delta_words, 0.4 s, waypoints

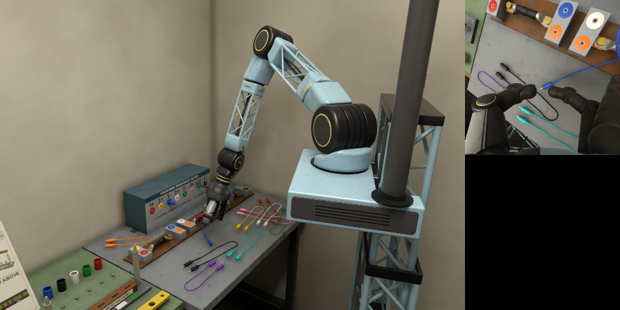R -93 741 1325, -34 91 -23, 16 30 94, 19, tips 0 -22 158, 30 124 157, 0 20 160, -30 123 159. Base. Camera 832, 0 32 95, 100 -1 0

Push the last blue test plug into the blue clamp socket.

R right 2 down 3 away 7 tipnear 6 cw 23 tipright 11 close 1t500500500i500500500m500500500r500502498 B500500500
